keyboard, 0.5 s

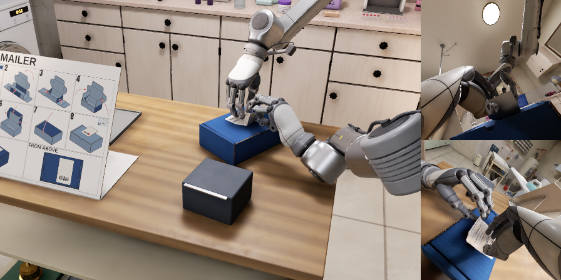R 99 524 1043, 0 100 0, -63 0 -77, 23, tips 15 31 134, 26 71 135, 7 70 136, -11 44 72. L 128 501 987, -63 29 72, 30 95 -12, 18, tips 16 -33 135, 26 -67 136, 6 -68 135, -11 -43 71. Base. Camera 1410, 1 51 86, 100 -1 0

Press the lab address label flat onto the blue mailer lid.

R> r8 w2 L> x1
